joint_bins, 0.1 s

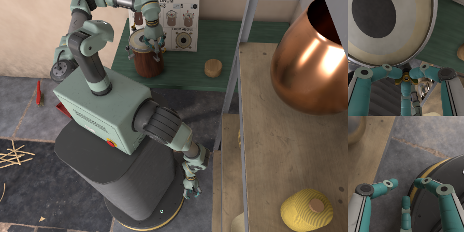R joints 17 20 -109 39 -134 47 117, 88 -314 333, -34 -25 -91, -28 95 -15, 36, tips 0 -26 146, 22 13 147, -22 13 147. L joints 108 31 -103 105 -107 99 25, 474 129 989, 0 0 -100, 96 -27 0, 16, tips 0 16 133, 14 -8 133, -14 -8 133. Torso joints 337. Base. Camera -249 -478 1839, 43 31 -85, 53 -85 -4

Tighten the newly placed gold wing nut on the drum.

128 128 128 128 128 128 128 64 128 128 128 128 128 128 128 128 128 128 128 128 128 128 128 127 0 128 125 126 124 130 125 132 130 125 128 128 128 128
